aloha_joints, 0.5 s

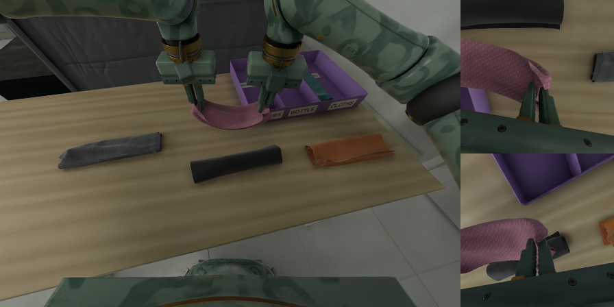R joints 102 25 -69 98 138 -135 -55, 538 -88 126, 1 5 -100, -4 -100 -5, 5. L joints 131 23 -107 94 140 -95 92, 548 83 126, 0 -3 -100, 4 100 -3, 7. Torso joints 164. Base. Head 0 57. Camera 221 -1 400, 54 0 -84, 0 -100 0
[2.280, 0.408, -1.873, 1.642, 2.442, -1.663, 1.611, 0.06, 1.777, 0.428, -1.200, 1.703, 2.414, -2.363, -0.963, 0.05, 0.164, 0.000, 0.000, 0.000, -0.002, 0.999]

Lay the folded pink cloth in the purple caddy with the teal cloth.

[2.280, 0.408, -1.873, 1.644, 2.442, -1.663, 1.612, 0.06, 1.778, 0.428, -1.200, 1.704, 2.414, -2.363, -0.961, 0.04, 0.164, 0.037, -0.132, -0.067, -0.005, 0.998]
